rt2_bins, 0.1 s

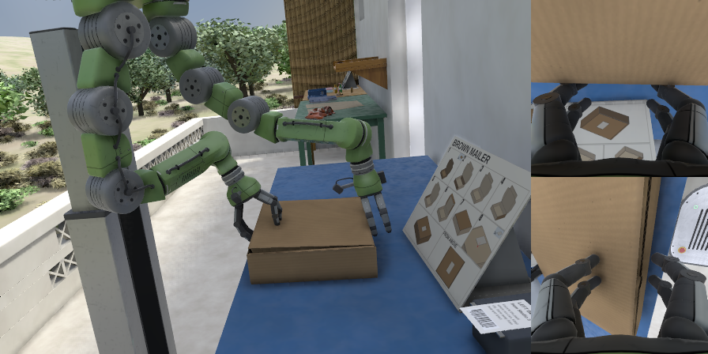R 321 -6 87, 44 0 -90, -90 0 -44, 72, tips 18 -35 146, 18 53 146, -18 53 146, -18 -38 147. L 625 12 67, 21 0 -98, 0 100 0, 88, tips 18 52 147, 18 -52 146, -18 -52 146, -18 52 147. Base. Camera 500 -1163 544, -14 95 -26, 99 11 -12

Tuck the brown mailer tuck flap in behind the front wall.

0 128 128 127 128 128 128 111 128 128 128 128 128 128 128 128 128 128 128 128 128 128 128 128 128 128 78 128 128 128 128 128 128 128 128 128 128 128 128 128 128 128
